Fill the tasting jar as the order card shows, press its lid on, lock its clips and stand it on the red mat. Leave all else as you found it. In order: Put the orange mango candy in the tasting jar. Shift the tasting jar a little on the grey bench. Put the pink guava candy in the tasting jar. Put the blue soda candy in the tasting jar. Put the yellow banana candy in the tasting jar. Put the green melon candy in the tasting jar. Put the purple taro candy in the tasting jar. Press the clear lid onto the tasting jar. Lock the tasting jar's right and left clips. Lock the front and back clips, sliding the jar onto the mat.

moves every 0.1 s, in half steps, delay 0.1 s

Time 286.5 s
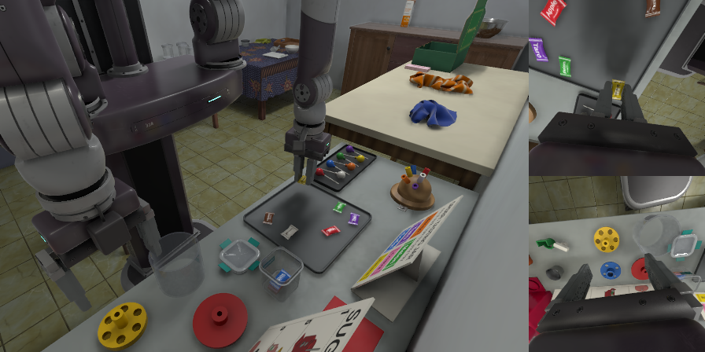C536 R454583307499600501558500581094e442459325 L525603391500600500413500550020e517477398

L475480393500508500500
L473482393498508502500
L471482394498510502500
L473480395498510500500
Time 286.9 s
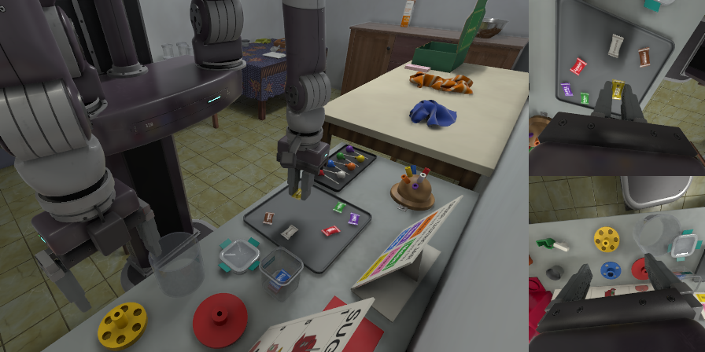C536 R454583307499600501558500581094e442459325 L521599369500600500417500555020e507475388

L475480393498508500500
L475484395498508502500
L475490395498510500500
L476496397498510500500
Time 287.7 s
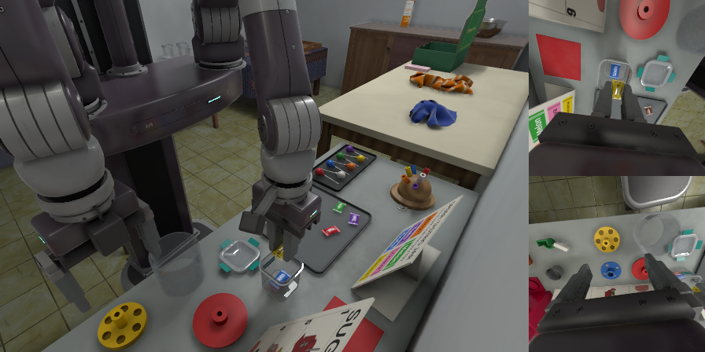C536 R454583307499600501558500581094e442459325 L511595327500600501424500565020e495486371

L500498500
hold
hold
L500510502
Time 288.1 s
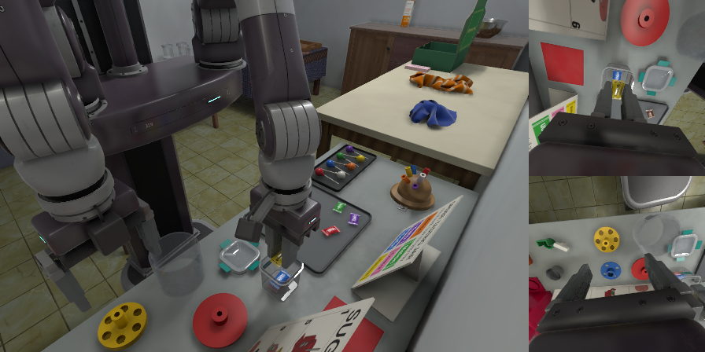C536 R454583307499600501558500581094e442459325 L511595325500600500425500566020e495487371

L500524502
L500542502
L500550502
L500540500
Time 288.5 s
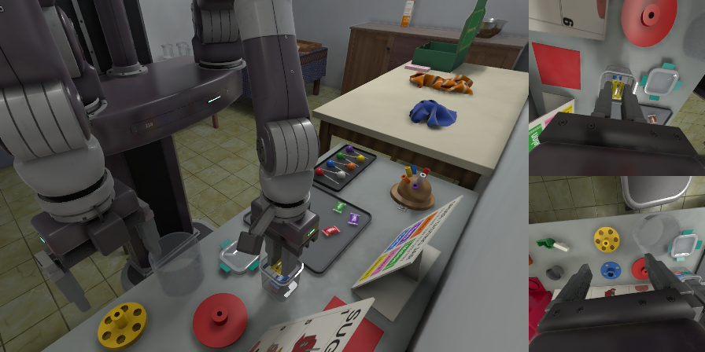C536 R454583307499600501558500581094e442459325 L511602325500600500425500566020e495491369

L500526502498500500503
L498510502
L498502502
hold
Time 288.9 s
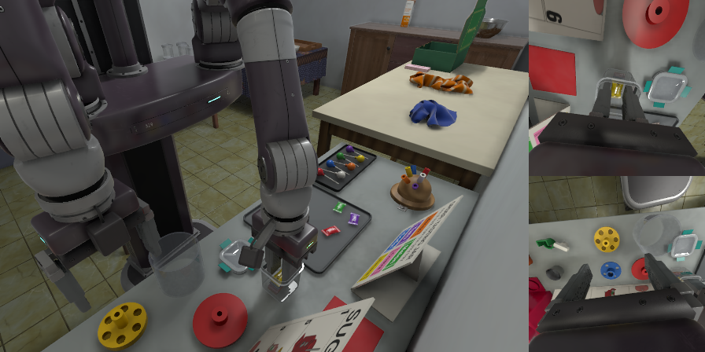C536 R454583307499600501558500581094e442459325 L511607325500600500425500566023e496496368

hold
hold
L500480502
L500460502
L501438504
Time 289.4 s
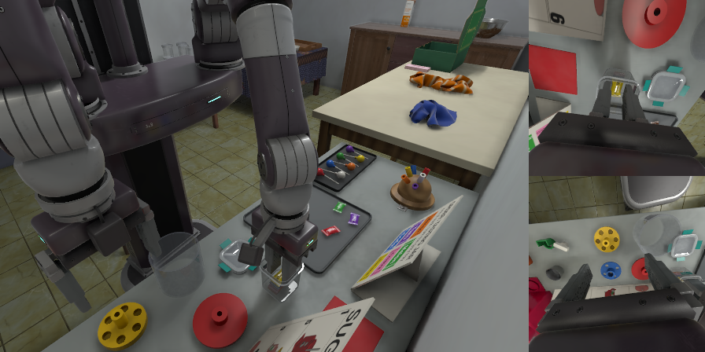C536 R454583307499600501558500581094e442459325 L511605325500600500425500566023e496495368

L502428510502498500507
L517448525500496500500
L532480547500496500500
L546502567500494500500
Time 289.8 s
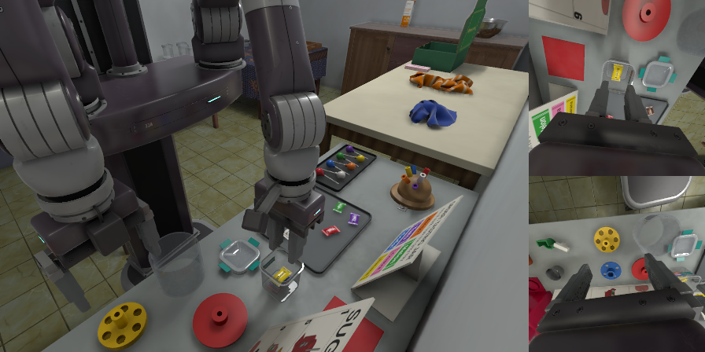C536 R454583307499600501558499581094e442459325 L513593328500600499423501564030e496485372

L554512577502494500500
L557516585502494500500
L557514585500492500500
L557514585500492500500
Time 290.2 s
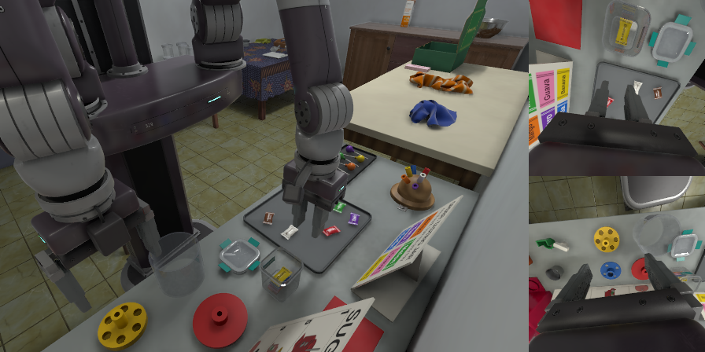C536 R454583307499600501558500581094e442459325 L525596345500600500421500561030e504481379

L559512584502494498500
L559514584502494498500
L557514583500494500500
L555520583500494500500
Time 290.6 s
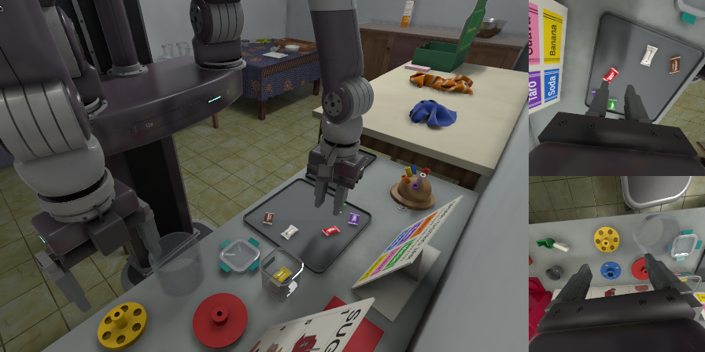C536 R454583307499600501558500581094e442459325 L537599363500600500418500557030e514480387

L551526576502494498500
L537536556502494498500
L523540532502494500500
L511528516
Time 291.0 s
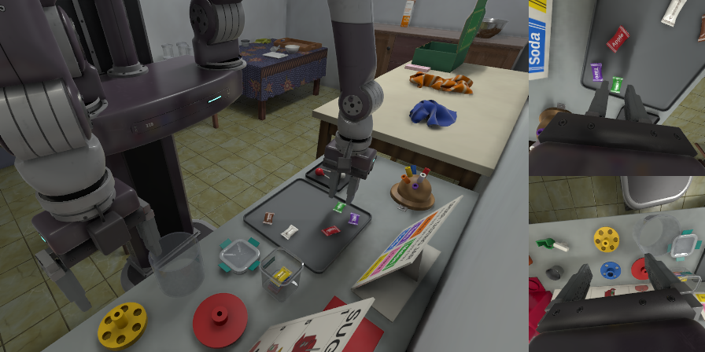C536 R454583307499600501558500581094e442459325 L547606376500600499415500553030e523484395

hold
hold
L498498500
hold
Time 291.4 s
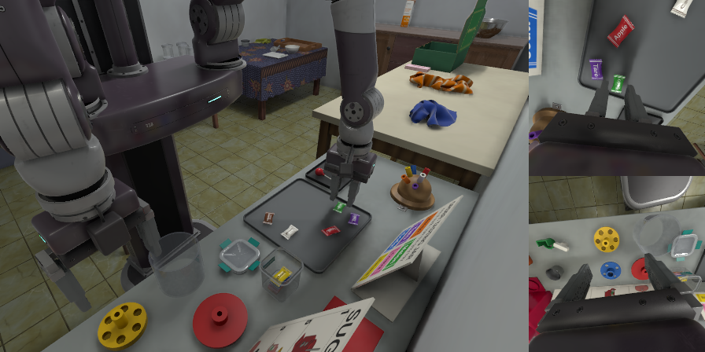C536 R454583307499600501558500581094e442459325 L547608377500600500415500552030e525487395

hold
L498510500
L496522501500502498500
L496524503
L498520502
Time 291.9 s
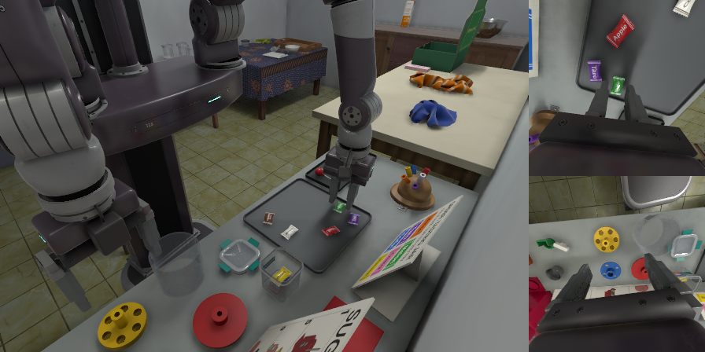C536 R454583307499600501558500581094e442459325 L547611377500600500415500553030e526489395

L500512502
hold
hold
L498498500500500500487
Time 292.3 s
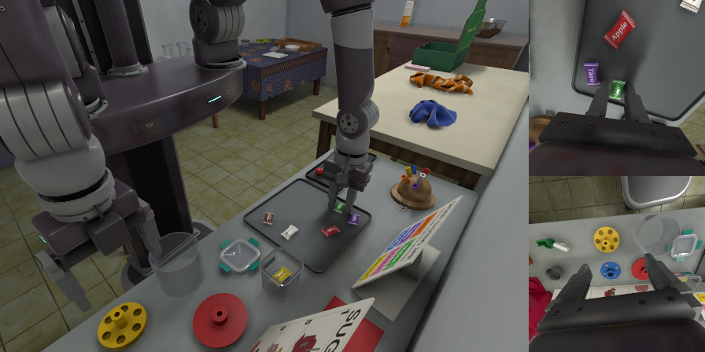C536 R454583307499600501558500581094e442459325 L547614378500600500415500553030e526492394

hold
hold
hold
hold
hold
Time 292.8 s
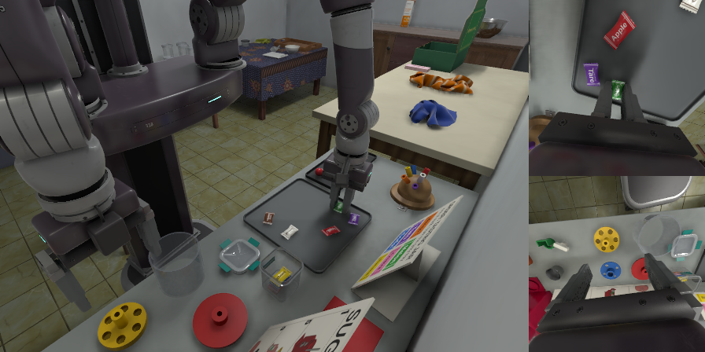C536 R454583307499600501558500581094e442459325 L547614377500600500415500553020e526492394

L500494502
L500476500
L495458497498502500500
L481446475500504500500
L464442450500506500500
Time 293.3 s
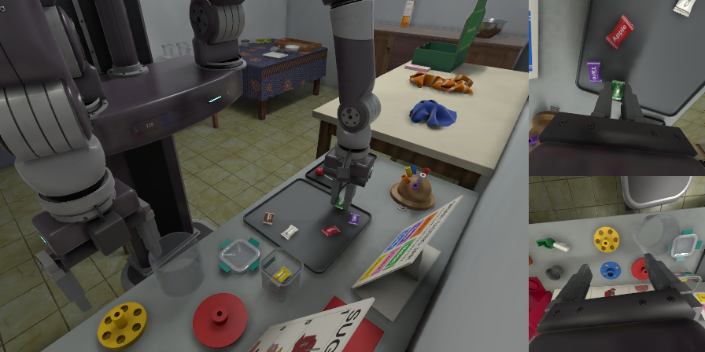C536 R454583307499600501558500581094e442459325 L547609377500600500415500553020e525488395

L447454429500508502500
L439468416500508502500
L438476412500506500500
L435478409498506500500
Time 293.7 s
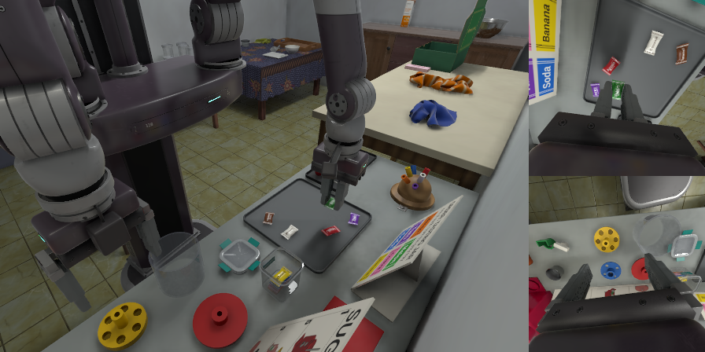C536 R454583307499600501558500581094e442459325 L537600363500600500418500558020e515481388

L433478409498508502500
L433480409498508502500
L435486409498508502500
L436494413500506502500
